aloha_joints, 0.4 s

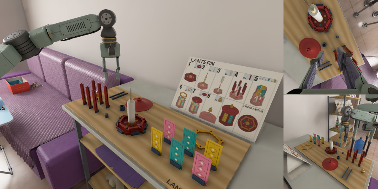R joints -9 114 84 68 69 104 77, 746 -272 216, 0 0 -100, -65 76 0, 40. Torso joints 579. Base. Camera 116 -719 480, 82 38 -43, 42 -91 0
[-0.165, 1.984, 1.471, 1.186, 1.211, 1.811, 1.352, 0.33, 0.579, 0.000, 0.000, 0.000]

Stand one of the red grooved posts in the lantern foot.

[-0.307, 1.930, 1.479, 1.259, 1.247, 1.764, 1.437, 0.33, 0.579, 0.000, 0.000, 0.000]
